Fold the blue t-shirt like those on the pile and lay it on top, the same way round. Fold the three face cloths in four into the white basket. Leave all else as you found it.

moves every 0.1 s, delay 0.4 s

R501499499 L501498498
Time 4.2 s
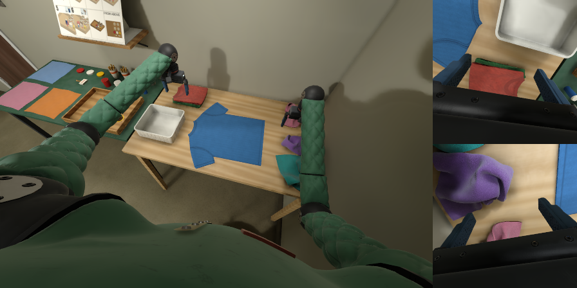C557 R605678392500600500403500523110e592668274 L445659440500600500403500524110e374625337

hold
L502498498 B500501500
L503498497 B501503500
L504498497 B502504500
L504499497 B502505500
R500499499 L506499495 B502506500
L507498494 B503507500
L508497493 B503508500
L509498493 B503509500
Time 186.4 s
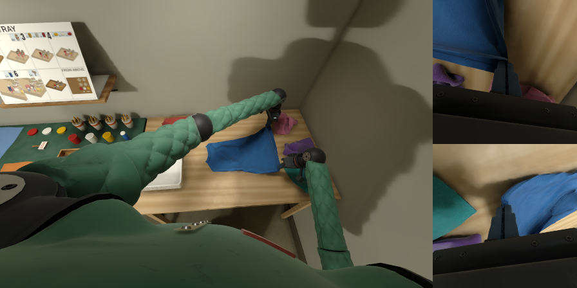C557 R584708348465591523406467489002e598678210 L581707419500600491497509600002e480627350

hold
L499498499
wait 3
R500502499 L499502499
R500506499 L500506499
R501510499 L501510499
R502512499 L501513499
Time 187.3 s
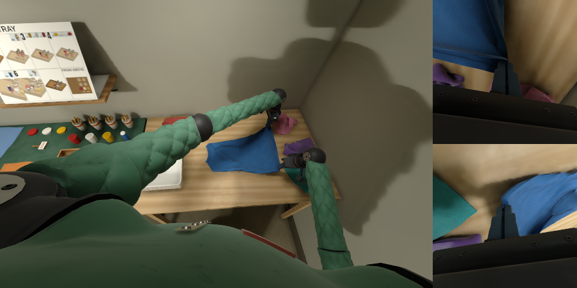C557 R584708348465591523406467489002e598678210 L581707419500600491497509600002e480627350

R502514499e497501505 L501516500
R502516499e496501505 L501516500
R502515499e498501505 L501515499
R501513499 L500513499
R500509499 L500509499
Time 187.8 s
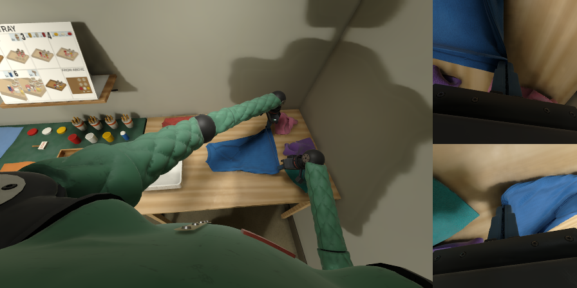C557 R585713348465591523406467489002e598678209 L582713419500600491497509600002e485627348

R500506499 L500505499
R500503499 L498502499
hold
hold
hold
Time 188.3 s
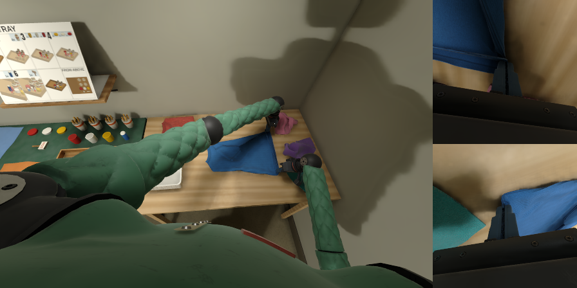C557 R586721348465591523406467489002e597678208 L584721420500600491497509600002e491626346

hold
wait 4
R497498499500500500510 L498497497500500500510
R495497499500500500518 L499497495500500500516
R494497499 L499497494
R495497499 L498497494
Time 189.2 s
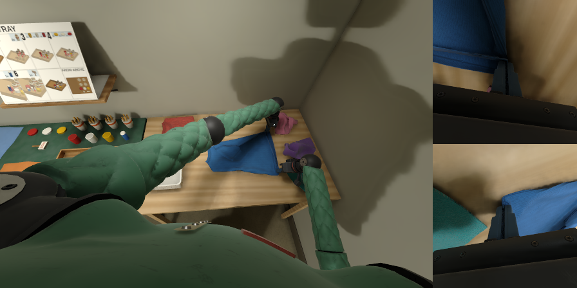C557 R587722348465591523406467489002e597678208 L584722420500600491497509600002e491626346

L498497497
R500498499 L498497500
R502497499 L499495502
R503494499 L498492503
R503490499 L498488503
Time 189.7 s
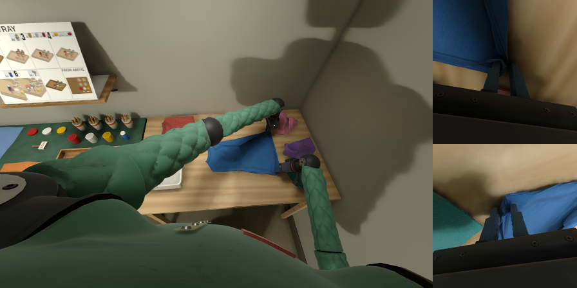C557 R585721348465591523406467489020e596678208 L583722418500600491497509600018e490628346

R504485500500499499505 L496484503500500500505
R504472502499494495500 L487477501e487496509
R504460504498490490506 L478472498500499499508e469502512
R502464507498488489500 L470472497500498499500
R500476508498486491500 L470475496499498500503
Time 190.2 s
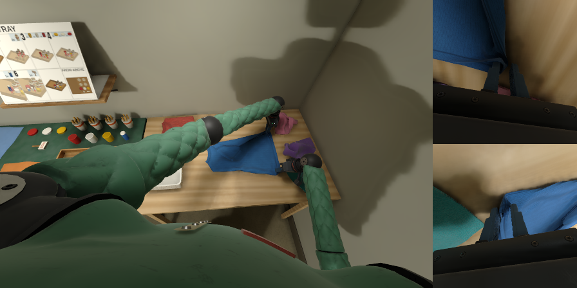C557 R586718347465591523406467489020e598678208 L583719420500600491497509600018e488627347

R499486510498484494500 L470482496
R499490513499484496500 L471490495499499500500
R497493515499484496500 L470496494
R497493517499483496500e511493535 L469498493499499500500
R496493520499483496500 L467498493
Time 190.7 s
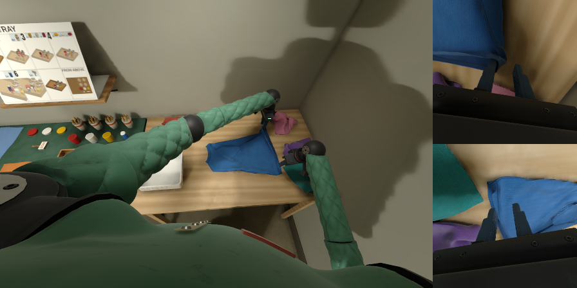C557 R589703351476596514407481469028e612673220 L571706419501600491495509599030e466631352

R495494523500484496500 L466499492499499500500
R496495523500484497500 L467499492
R497496524499484497500 L468499491499499500500
R496496526499483496500 L467500490
R496497526500483496500 L468500489e473502497
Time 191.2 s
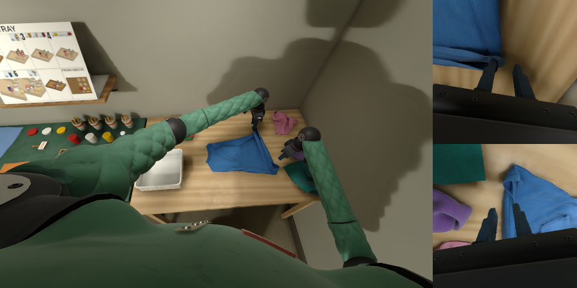C557 R587700361480598505420487442028e619668237 L554704416501600490493510599030e446636351

R496498527500484497500 L467500488499499500500
R495499528499484497500 L465500488
R495501530500483497500 L465501487499499500500
R496503532500483497500 L466502486
R496506535500484497500 L465502486499500499500
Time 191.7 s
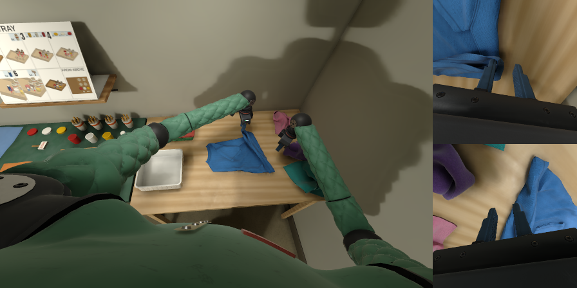C557 R586699375487599498442491419028e623662256 L537705411501599489491511599030e428639347

R496509537500484498500 L464502485499499499500
R496511538500483498500 L464503484499499500500
R495513541500483498500 L463503483499500500503
R496513540500485497500 L465503484499500500500
R496512536500487498500 L469504486499499500500
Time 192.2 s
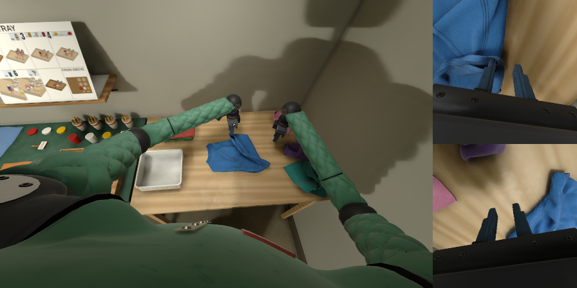C557 R585702393493600494470492405028e621654276 L518706404502599488490512599030e409641341

R497509527500489498500 L477503489
R499506519501492499500 L483501491
R500502509 L493499494
hold
R501498499500500500500 L501499498
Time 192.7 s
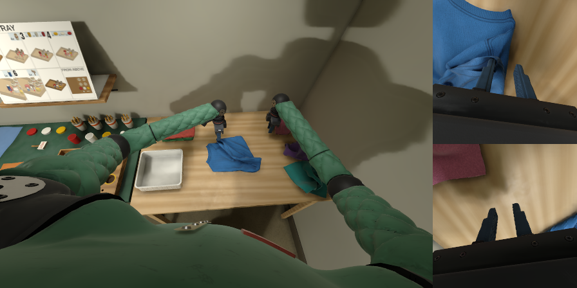C557 R583710414499600491498491400028e613645297 L500709396502599487489513598033e393641333

L500499499
hold
hold
hold
R500499498 L502498499
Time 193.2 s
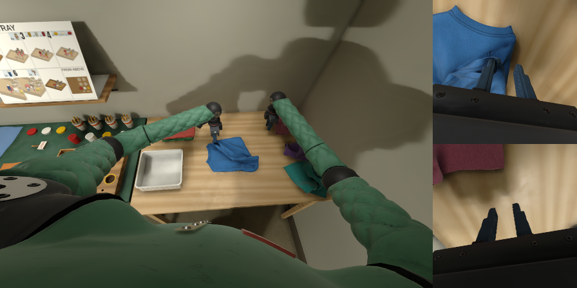C557 R583711418500600491503491400028e611644300 L497710394502599487489514598033e390641332

R501499498
hold
hold
hold
hold
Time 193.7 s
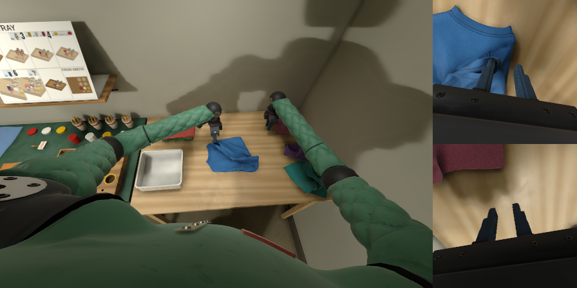C557 R583712418500600491503491400028e611644299 L497709394502599486489514598033e391641332

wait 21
R502494495502500500500 L501498496500500500489
R504490491503501500500 L502498494500500500479
R507486486504502500500 L502498494
R508483483505503500500 L501498494500500500468
R509482481506503500500 L501497493
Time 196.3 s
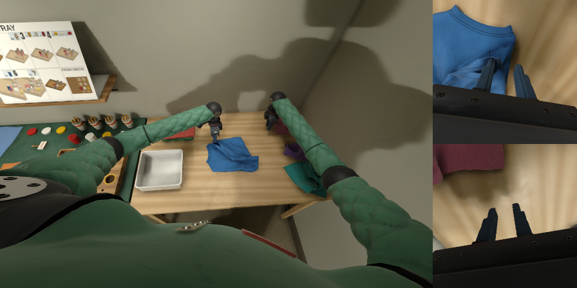C557 R583711417500600492503492400028e612644298 L497709394502599486489514598033e391641332

R508483480506503500500 L501497494
R507485478506503500500 L501499496
R506487477506503500500e510508476
R504489477505503500500
R504491476504503500500 L501498499
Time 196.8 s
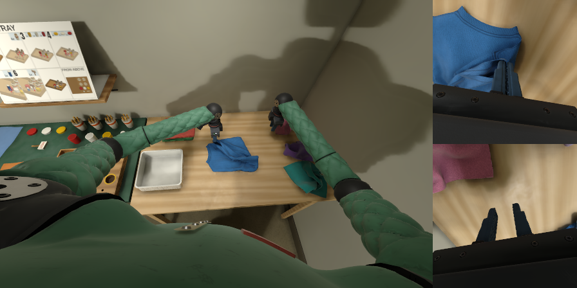C557 R587703409501600502498502400028e622648286 L498709392502599486489514598002e390642331

R503492475504502500500 L505494501
R503493474503502500500 L510490502501501501500
R503493473503502500500 L517486504502503501500
R504494473503502500500 L522483506502504500500
R504495472503503500500 L525482507502503500500
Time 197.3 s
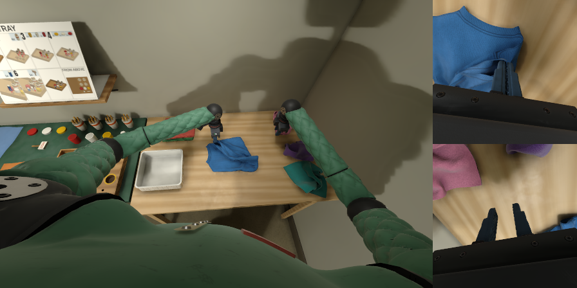C557 R589697397501599512492512401028e630652270 L499709392502599486489514598002e391642332

R503495472503503500500 L526485507502503500500
R502496472502502500500 L528489509502504500500
R502497476502501499500 L528495509502505500500
R502498481502501499500 L529497510502506500500
R501499486501501500500 L529499510502506500500
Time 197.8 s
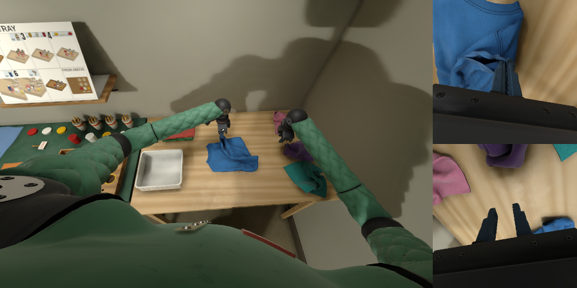C557 R591695382502598518488518402028e636654255 L511701395501599490494511599002e400641338

R500498493 L529501511501506500500
L530502511501506500500
L529502511501506499500
L529502512502506499500
L529503511502507500500
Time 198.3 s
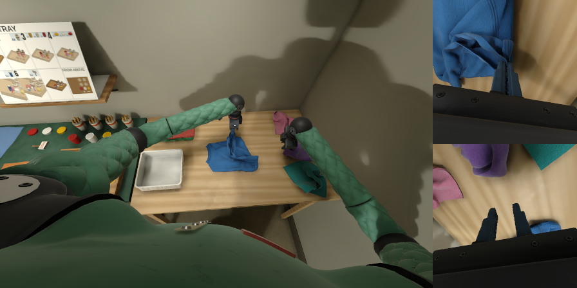C557 R592694373503598520486521403028e640653246 L527700401500600492505508600002e416640345

L529503511501507500500
L527504512501506499500
L526504511501506499500
L526505511501506500500
L525508511501506500500
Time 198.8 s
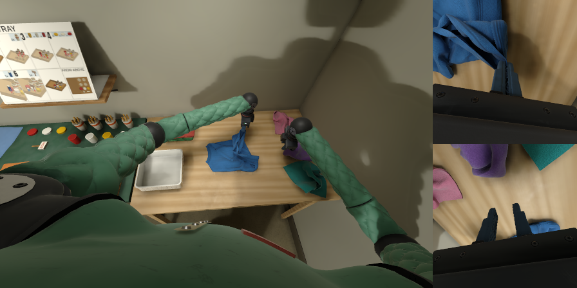C557 R591694373503598520486520403028e639653246 L544703408499600493517507598002e434637350

L525511511501506499500
L524513510501505499500
L522516510501505500500
L522518510501506500500
L519517509501505500500
